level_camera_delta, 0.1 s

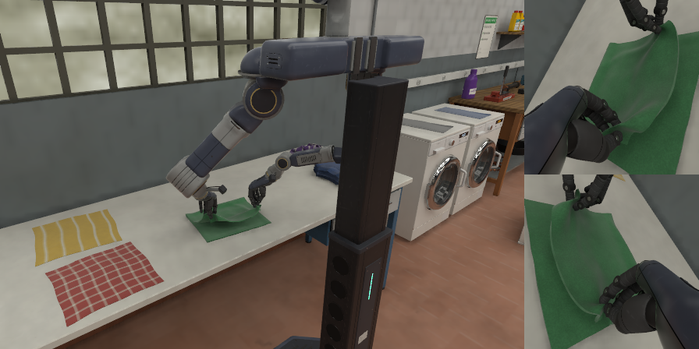R -19 738 1383, 0 100 0, -96 0 27, 0, tips 15 48 121, 25 56 126, 3 55 126, -12 49 122, -27 51 110. L -209 737 1278, 0 100 0, -21 0 -98, 1, tips 18 -43 122, 23 -59 125, 3 -58 125, -13 -53 121, -28 -55 109. Base. Camera 1611, 0 40 92, 100 0 0

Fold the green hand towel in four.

R505513491500500501500t504525486i494480491m502491495r500501500l500500500 L504512493501501499499t502474486i497519492m501508496r500500500l500500500 B500500500
